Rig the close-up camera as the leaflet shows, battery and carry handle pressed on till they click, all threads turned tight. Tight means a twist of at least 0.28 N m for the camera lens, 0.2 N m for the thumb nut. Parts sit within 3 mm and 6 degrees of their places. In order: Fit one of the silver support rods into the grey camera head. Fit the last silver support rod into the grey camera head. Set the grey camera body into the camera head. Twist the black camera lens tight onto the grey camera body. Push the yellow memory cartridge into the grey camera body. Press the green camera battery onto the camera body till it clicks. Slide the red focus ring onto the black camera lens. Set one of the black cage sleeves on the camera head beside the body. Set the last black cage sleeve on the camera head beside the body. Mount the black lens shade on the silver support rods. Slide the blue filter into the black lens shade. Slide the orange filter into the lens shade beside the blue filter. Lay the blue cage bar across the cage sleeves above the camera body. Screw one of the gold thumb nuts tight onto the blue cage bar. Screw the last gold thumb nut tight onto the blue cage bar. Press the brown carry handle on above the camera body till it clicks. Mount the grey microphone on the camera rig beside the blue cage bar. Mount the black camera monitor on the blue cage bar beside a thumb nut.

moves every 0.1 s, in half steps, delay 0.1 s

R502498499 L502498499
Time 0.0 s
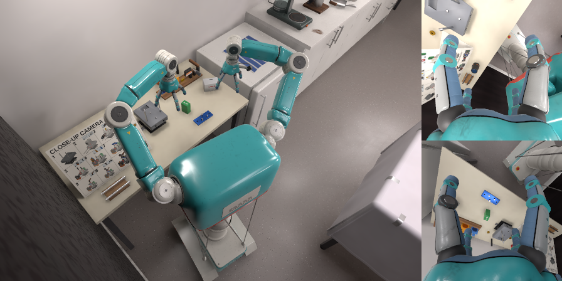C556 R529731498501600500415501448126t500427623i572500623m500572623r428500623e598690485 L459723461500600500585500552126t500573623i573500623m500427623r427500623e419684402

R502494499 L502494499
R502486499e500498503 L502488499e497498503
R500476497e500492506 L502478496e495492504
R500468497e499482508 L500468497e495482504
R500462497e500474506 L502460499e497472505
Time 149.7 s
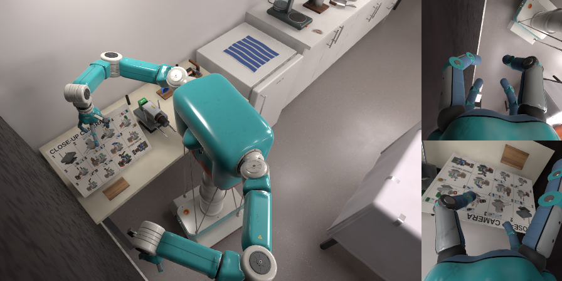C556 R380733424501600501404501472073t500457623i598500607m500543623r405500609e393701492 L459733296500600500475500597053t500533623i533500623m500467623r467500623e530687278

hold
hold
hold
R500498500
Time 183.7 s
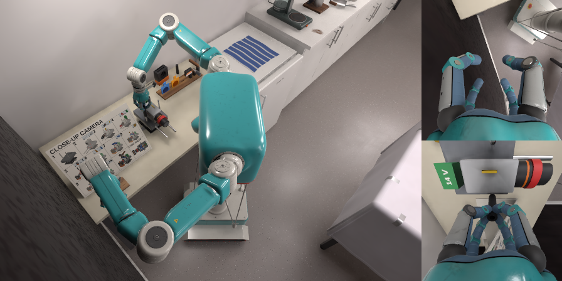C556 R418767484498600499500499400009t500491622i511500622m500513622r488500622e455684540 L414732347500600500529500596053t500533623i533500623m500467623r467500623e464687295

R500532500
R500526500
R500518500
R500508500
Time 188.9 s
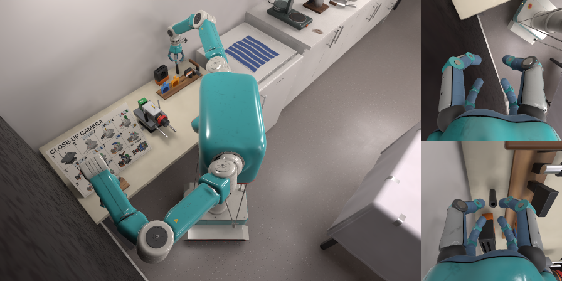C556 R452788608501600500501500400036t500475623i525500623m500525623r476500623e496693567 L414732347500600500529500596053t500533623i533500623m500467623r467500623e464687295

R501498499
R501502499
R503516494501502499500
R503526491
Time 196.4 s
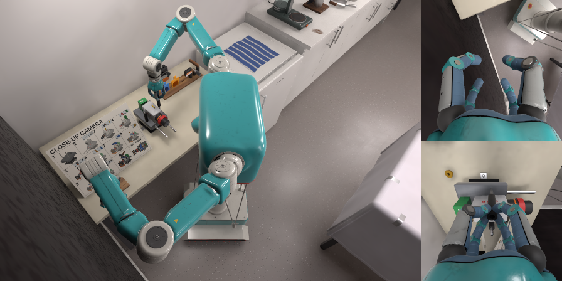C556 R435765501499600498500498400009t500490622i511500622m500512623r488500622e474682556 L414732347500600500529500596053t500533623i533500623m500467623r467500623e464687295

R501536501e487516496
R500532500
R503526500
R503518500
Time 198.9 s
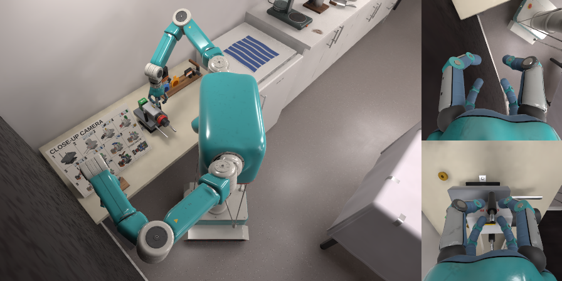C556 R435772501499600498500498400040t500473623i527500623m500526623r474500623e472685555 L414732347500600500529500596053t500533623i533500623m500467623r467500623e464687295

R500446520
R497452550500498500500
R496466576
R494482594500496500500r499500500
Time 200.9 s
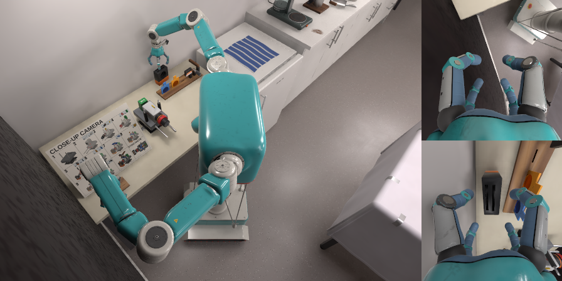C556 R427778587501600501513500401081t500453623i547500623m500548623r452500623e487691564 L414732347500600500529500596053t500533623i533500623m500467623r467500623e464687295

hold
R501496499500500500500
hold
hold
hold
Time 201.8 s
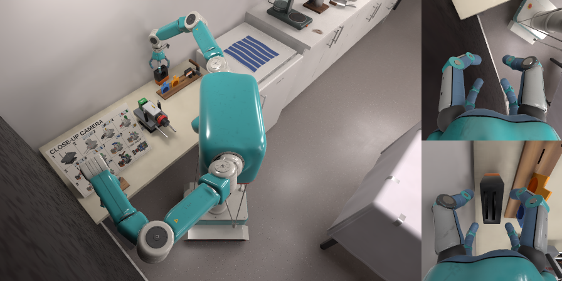C556 R428785587501600501512501401081t500453623i547500623m500548623r452500623e486694564 L414732347500600500529500596053t500533623i533500623m500467623r467500623e464687295

R501532499
R501528499
R500516500
hold
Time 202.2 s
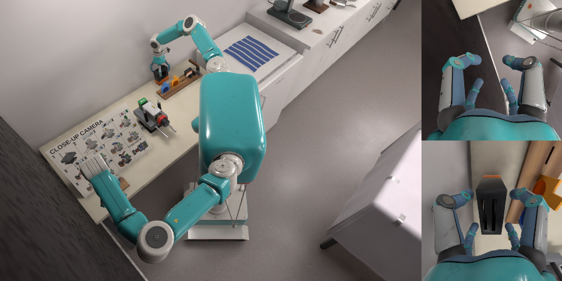C556 R428792586501600501512501401081t500453623i547500623m500548623r452500623e483698564 L414732347500600500529500596053t500533623i533500623m500467623r467500623e464687295

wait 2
Rt500505500i495500500m500495500r505500500
hold
Rt500505500i495500500m500495500r505500500
Rt500505500i495500500m500495500r505500500
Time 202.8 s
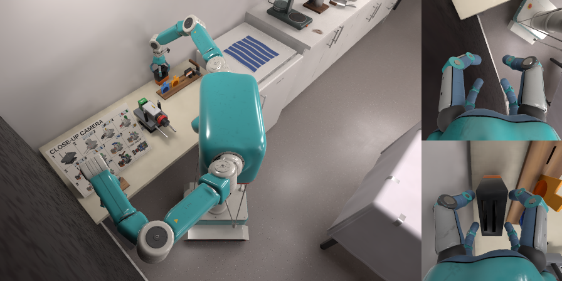C556 R428792586501600501512501401075t500456623i544500623m500545623r455500623e483698563 L414732347500600500529500596053t500533623i533500623m500467623r467500623e464687295

R503498500t500505500i495500500m500495500r505500500
Rt500505500i495500500m500495500r505500500
Rt500505500i495500500m500495500r505500500
Rt500505500i495500500m500495500r505500500
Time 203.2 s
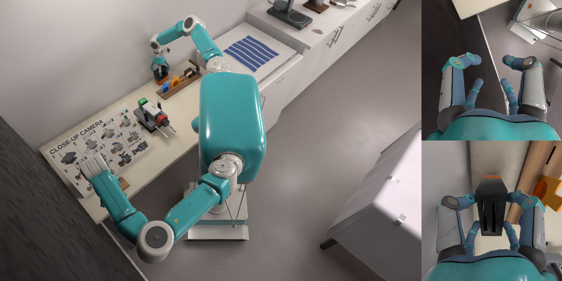C556 R428793586500600501512501401064t500462623i539500623m500539623r461500623e483698564 L414732347500600500529500596053t500533623i533500623m500467623r467500623e464687295

Rt500505500i495500500m500495500r505500500
Rt500499500i500500499m500499500r502500500
Rt500518494i474500491m500475491r525500491
Rt500534483i454500473m500455473r545500473
Rt500543471i447500455m500447455r553500455
Rt500541472i448500456m500448457r552500457
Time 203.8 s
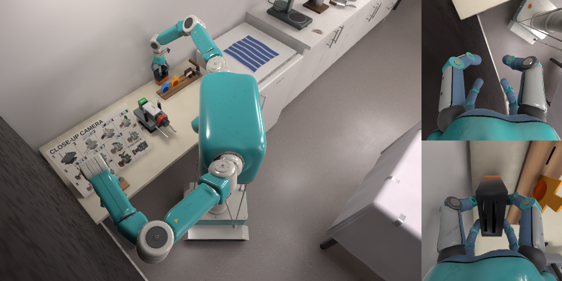C556 R428793587501600501512501401053t500467623i533500622m500533622r467500622e483698564 L414732347500600500529500596053t500533623i533500623m500467623r467500623e464687295

Rt500540473
hold
hold
R501472499
R506446497
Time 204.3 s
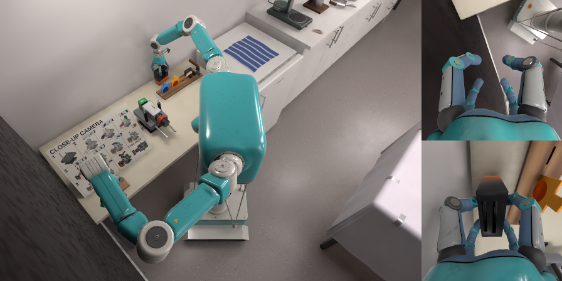C556 R428792586501600501512501401051t500468622i533500622m500533622r467500622e484697564 L414732347500600500529500596053t500533623i533500623m500467623r467500623e464687295

R511424491
R517412485
R521406481
R525406477
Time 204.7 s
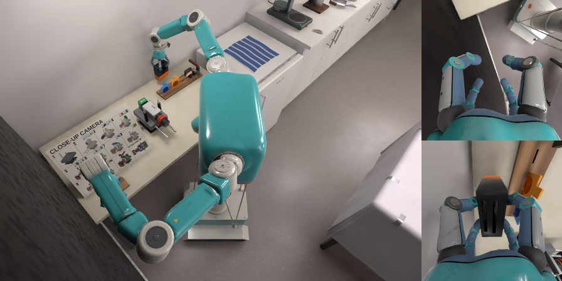C556 R429779585500600501512501401051t500468622i533500622m500533622r467500622e490691565 L414732347500600500529500596053t500533623i533500623m500467623r467500623e464687295

R526408475
R525412477
R522426480
R518442484
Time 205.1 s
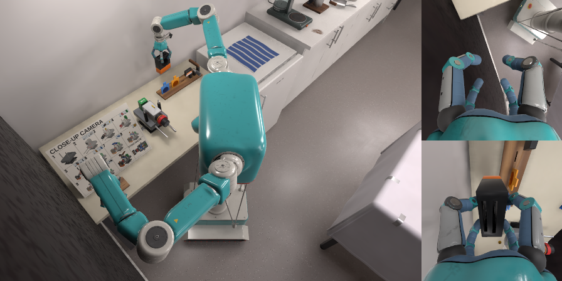C556 R434760580500600502512502401051t500468622i533500622m500533622r467500622e502684566 L414732347500600500529500596053t500533623i533500623m500467623r467500623e464687295

R511468491
hold
hold
hold
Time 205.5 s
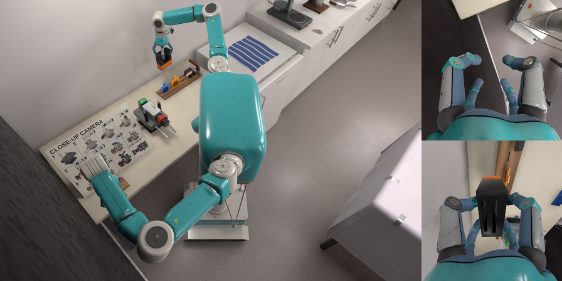C556 R437752578500600501512501401051t500468622i533500622m500533622r467500622e507682566 L414732347500600500529500596053t500533623i533500623m500467623r467500623e464687295

hold
R501496499
hold
R501498499
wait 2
R500496500
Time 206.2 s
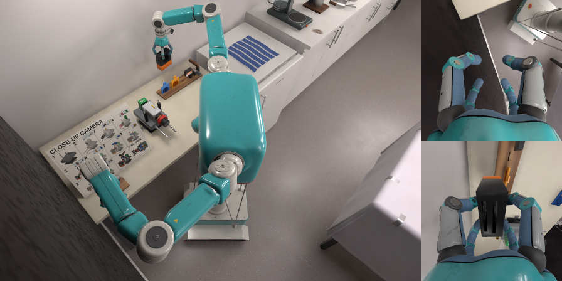C556 R437753578500600501512501401051t500468622i533500622m500533622r467500622e506682566 L414732347500600500529500596053t500533623i533500623m500467623r467500623e464687295

hold
B495500504
B485500512
B475500522
R510494498 B465500532
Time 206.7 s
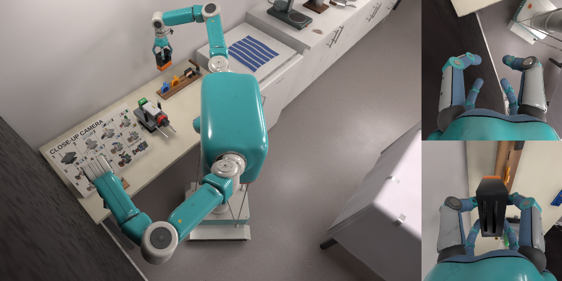C556 R437753576501600501513501401051t500468622i533500622m500533622r467500622e507682566 L418733345501600500528500596053t500533623i533500623m500467623r467500623e468687294

L507496499 B456500541
R501496499 B448500549
R501496499 L504498499 B441500557
B437500564
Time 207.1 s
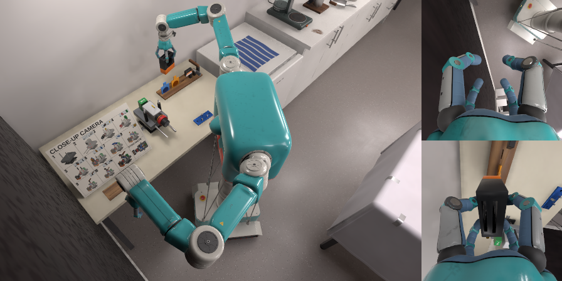C556 R443753569500600501523501403051t500468622i533500622m500533622r467500622e513682566 L446733337500600500519500598053t500533623i533500623m500467623r467500623e497687292

R503496500500498500500 B433500571
R500496500 L502496499 B431500576
B431500581
B433500582
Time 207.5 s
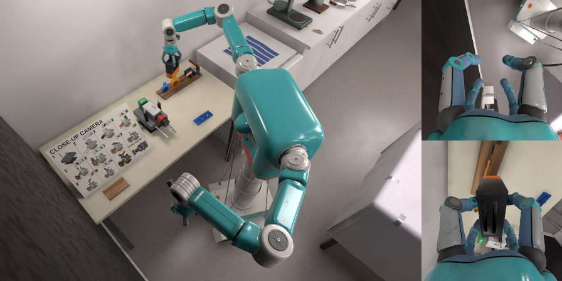C556 R452753560500600501537501407051t500468622i533500622m500533622r467500622e521682566 L488732330500600500505500600053t500533623i533500623m500467623r467500623e543687292

B436500580
B440500577
B446501570
B454502563
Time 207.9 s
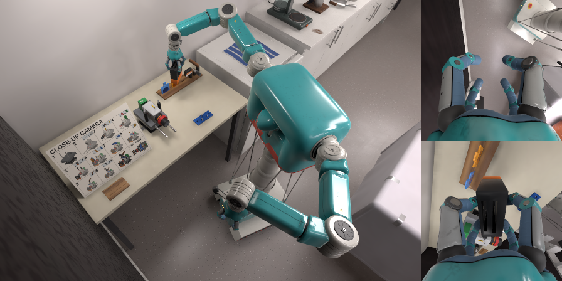C556 R458752548500600501552501414051t500468622i533500622m500533622r467500622e526682566 L532732328500600500488500599053t500533623i533500623m500467623r467500623e598687300

B463502555
B474503547
R497498499 L496500499 B485503536
R497498499
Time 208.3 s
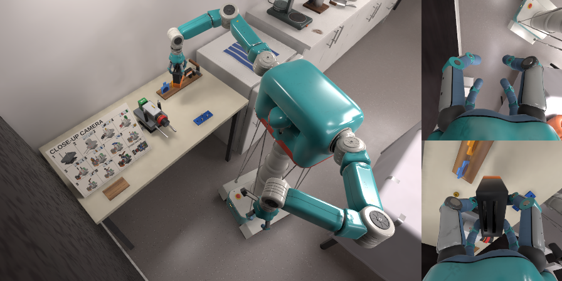C556 R460752541500600501558501419051t500468622i533500622m500533622r467500622e526682565 L551732327500600500480500598053t500533623i533500623m500467623r467500623e617687305

R499498503
R502498506 L497498503
R506496505498502501500
hold
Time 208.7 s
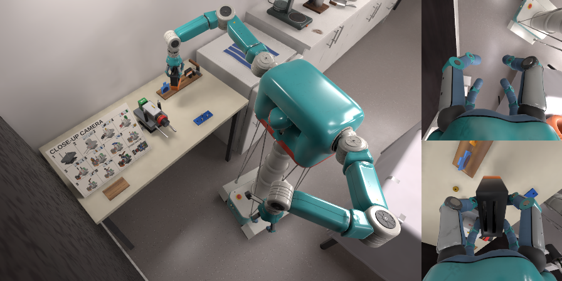C556 R457753537500600501561501420051t500468622i533500622m500533622r467500622e523682562 L553732326500600500477500597053t500533623i533500623m500467623r467500623e623687306

R502496499500500500500 L502496499
hold
R500496500
hold
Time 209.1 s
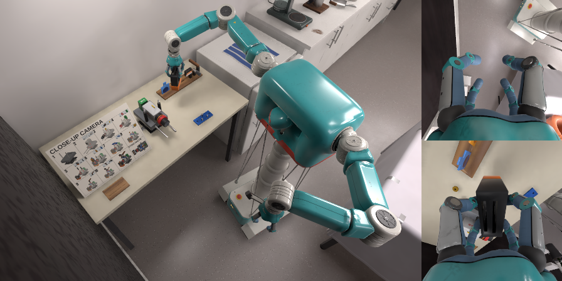C556 R457753537500600501560501420051t500468622i533500622m500533622r467500622e523682562 L553732326500600500477500597053t500533623i533500623m500467623r467500623e623687306

hold
R504488472500504500500 B500500500
R508480440500506500500
R511480414500510500500
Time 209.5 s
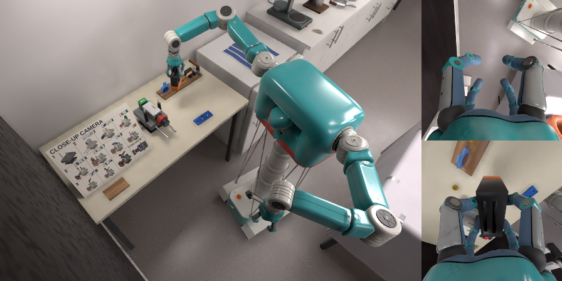C556 R457751533500600501559501419051t500468622i533500622m500533622r467500622e523682562 L553732326500600500477500597053t500533623i533500623m500467623r467500623e623687306

R515488402500514500500
R516494396500516500500
R513498394500516500500
R513500394500518500500
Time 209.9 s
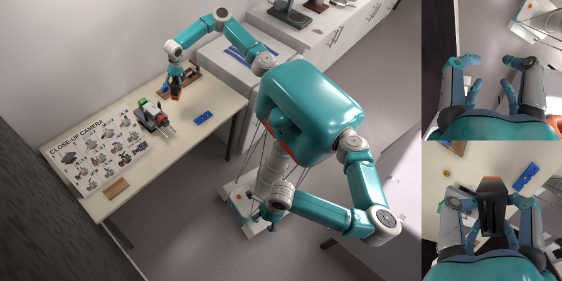C556 R460750512500600501550501414051t500468622i533500622m500533622r467500622e517682557 L554732326500600500477500597053t500533623i533500623m500467623r467500623e623687306

R514502396498520501500e458498454
R514502396499522502500t500539474m501448456e455496446
R514504396501522502500m501448456e454502440
R514508396500522500500m501448456e454504434
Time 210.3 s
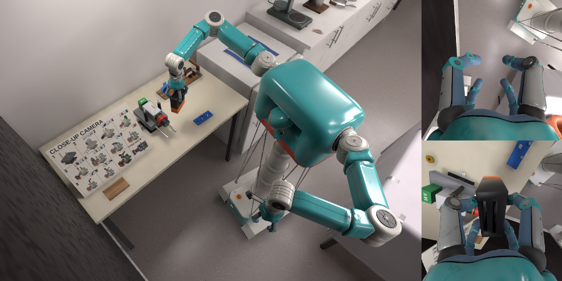C556 R463751489499600501537502407051t500468622i533500622m500533622r467500622e507682547 L554732326500600500477500597053t500533623i533500623m500467623r467500623e623687306

R514510398500522500500m501448456e457504429
R514514398501522502500m501448456e459506424
R513522401499522502500m501448456e462508419
R512534405498520501500m501448456e467516420
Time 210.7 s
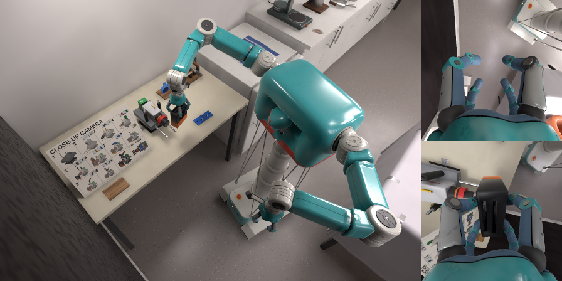C556 R465755467498600502522502402051t500468622i533500622m500533622r467500622e498683532 L554732326500600500477500597053t500533623i533500623m500467623r467500623e623687306

R511548416500520500500m501448456
R505572446500518500500m501448456
R498588480501516502500m501448456
R483582513501514502500m501448456
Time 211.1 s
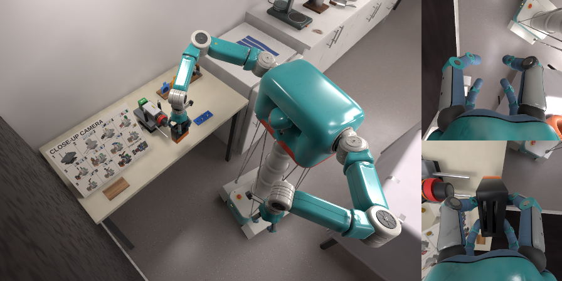C556 R467768452498600502508502400051t500468622i533500622m500533622r467500622e492689516 L554732326500600500477500597053t500533623i533500623m500467623r467500623e623687306

R468562532498510501500m501448456
R465532537498506501500m501448456
R470510534m501448456
R483498520m501448456
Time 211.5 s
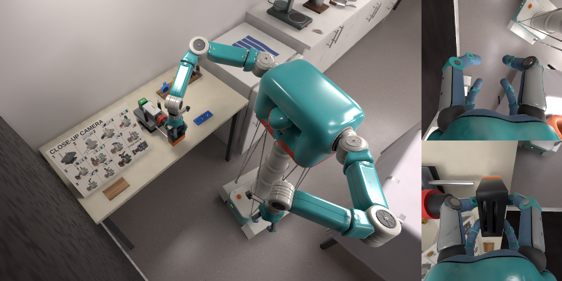C556 R460780459498600502501502400051t500468622i533500622m500533622r467500622e490697517 L553732326500600500477500597053t500533623i533500623m500467623r467500623e623687306

R496496509m501448456
Rm501448456
Rm501448456
Rm501448456
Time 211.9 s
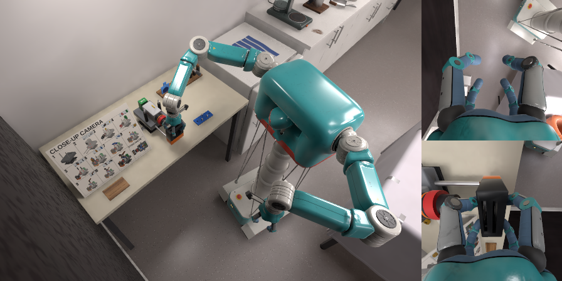C556 R459780460498600502501502400051t500468622i533500622m500533622r467500622e491697518 L554732326500600500477500597053t500533623i533500623m500467623r467500623e623687306

Rm501448456
R499496502m501448456
R492498509500502500500m501448457
R489498513m502448457
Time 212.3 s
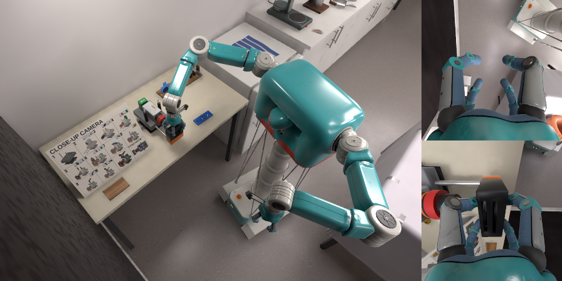C556 R458780460498600502501502400051t500468622i533500622m500533622r467500622e491697518 L554732326500600500477500597053t500533623i533500623m500467623r467500623e623687306

R487496514m502448457
R491494511m502448457
Rm502448457
R501496502m502448457
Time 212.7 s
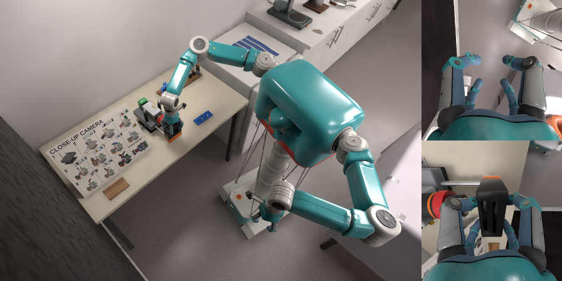C556 R456780462498600502500502400051t500468622i533500622m500533622r467500622e491697519 L554732326500600500477500597053t500533623i533500623m500467623r467500623e623687306

Rm502448457
Rm502448457
R499496504m502448457
R493496510m502448457
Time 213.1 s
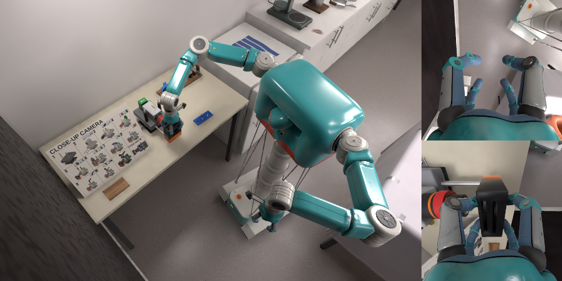C556 R456780462498600502500502400051t500468622i533500622m500533622r467500622e491697519 L554732326500600500477500597053t500533623i533500623m500467623r467500623e623687306

R486496517m502448457e500494500
R484494517m502448456e501496502
R486494517m502448456e502498506
R489496513m502448456
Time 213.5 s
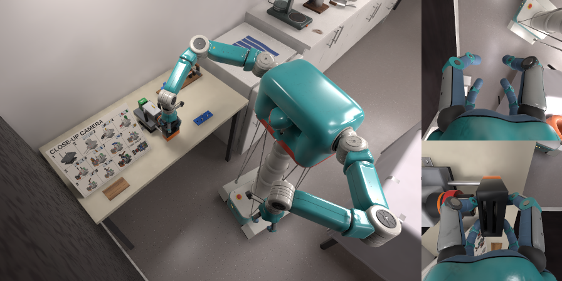C556 R452780466498600502500502400051t500468622i533500622m500533622r467500622e491697520 L554732326500600500477500597053t500533623i533500623m500467623r467500623e623687306

R493496510m502448457
Rm502448456
Rm502448457
Rm502448457
Rm502448457
Rt500510496i471500487m502471487r527500488
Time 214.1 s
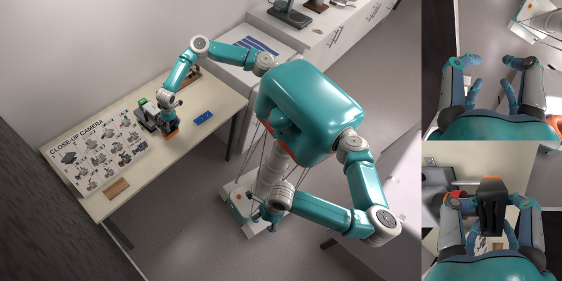C556 R451780467499600502500502400051t500468622i533500622m500533622r467500622e491697520 L554732326500600500477500597053t500533623i533500623m500467623r467500623e623687306

Rt500474498i511500500m500512500r487500500
Rt500465496i523500500m500523500r477500500
Rt500467496i525500500m500525500r476500500
Rt500496500i519500499m500519499r483500499
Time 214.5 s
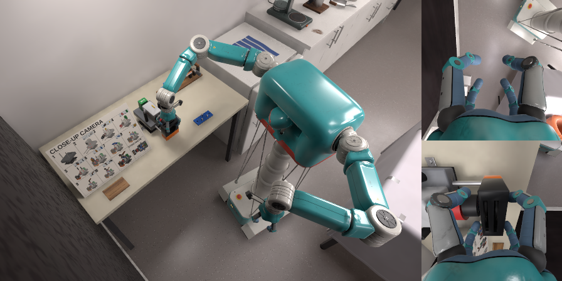C556 R451780467498600502500502400100t500437619i550500623m500550623r449500623e491697520 L554732326500600500477500597053t500533623i533500623m500467623r467500623e623687306

Rt500514503i501500500m500500499r500500499
Rt500518503i492500500m500492500r508500500
Rt500511502i491500501m500491501r509500501
Rt500505501i494500500m500494501
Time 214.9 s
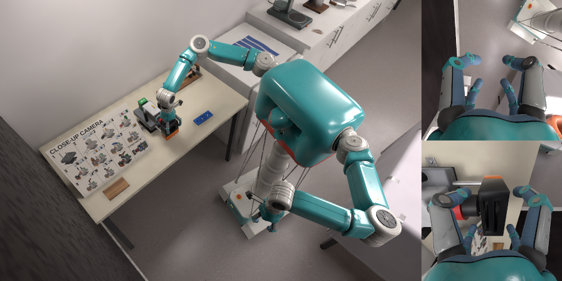C556 R451780467498600502500502400087t500451622i551500623m500551622r449500622e491697520 L554732326500600500477500597053t500533623i533500623m500467623r467500623e623687306

hold
Ri498500500
Rr501500500
hold
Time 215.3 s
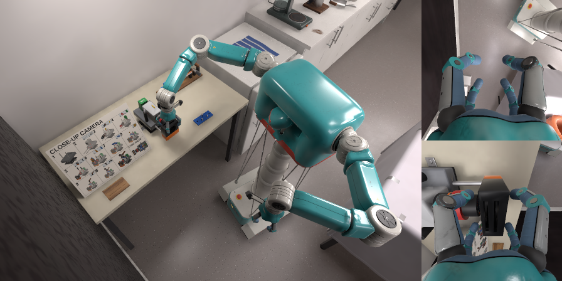C556 R451780467498600502500502400080t500453623i547500623m500547623r453500623e491697520 L554732326500600500477500597053t500533623i533500623m500467623r467500623e623687306

R502486499t500502500i496500500m500496500r504500500
R502464499t500501500i499500500m500499500r501500500
R502444501
R502434508
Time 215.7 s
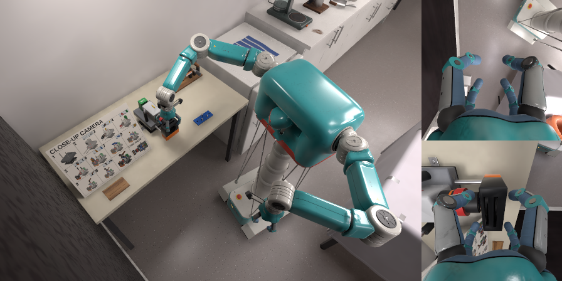C556 R451774467498600502500502400077t500454623i545500623m500545623r455500623e492694521 L554732326500600500477500597053t500533623i533500623m500467623r467500623e623687306

R500432527
R493432554499498498500
R488442581
R486458598e532476561
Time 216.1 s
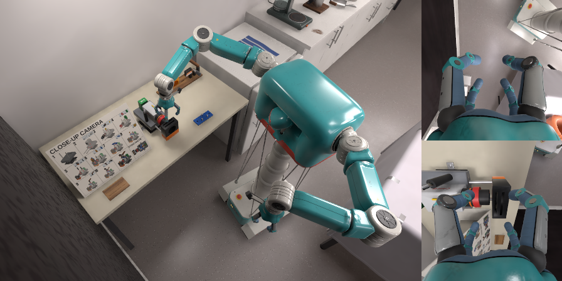C556 R450762475498600502501502400077t500454623i545500623m500545623r455500623e494690527 L554732326500600500477500597053t500533623i533500623m500467623r467500623e623687306

R486472604
R485480606
R483486607
R483492607
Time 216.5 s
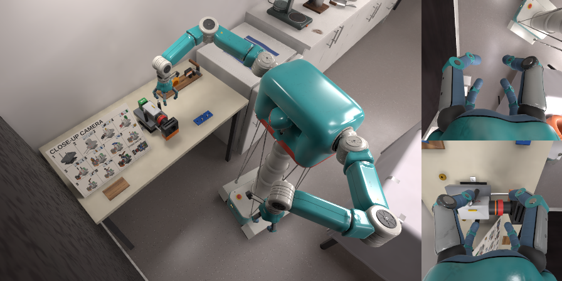C556 R446756500499600502501502400077t500454623i545500623m500545623r455500623e503686542 L554732326500600500477500597053t500533623i533500623m500467623r467500623e623687306

R483496607
R483498607499500498500
R483502607
R483506607e516504520
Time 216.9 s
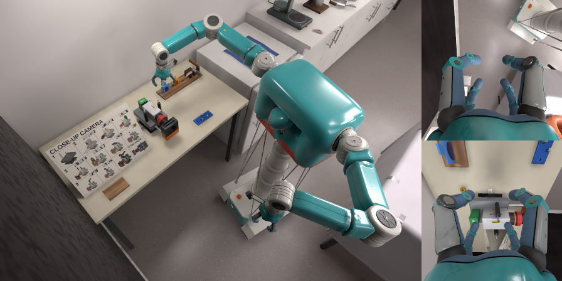C556 R443756520500600502501502400077t500454623i545500623m500545623r455500623e507687548 L554732326500600500477500597053t500533623i533500623m500467623r467500623e623687306

R483514607e510506514
R484520604e504508507
R485534598500502500500
R485546592
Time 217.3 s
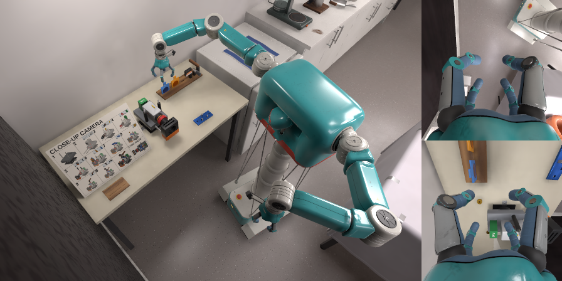C556 R439761545501600501500501400077t500454623i545500623m500545623r455500623e508690551 L554732326500600500477500597053t500533623i533500623m500467623r467500623e623687306

R487562579500500500500
R491578561
R495580539
R497570520
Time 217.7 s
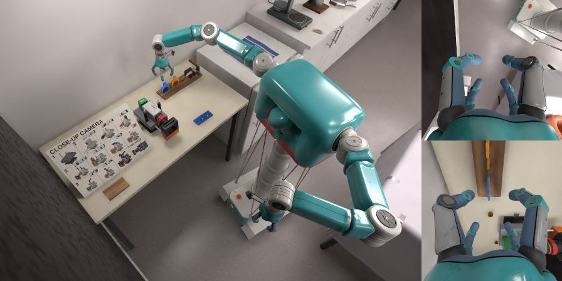C556 R437775557501600501501501400077t500454623i545500623m500545623r455500623e505697549 L554732326500600500477500597053t500533623i533500623m500467623r467500623e623687306

R500546506
R502520499
hold
hold
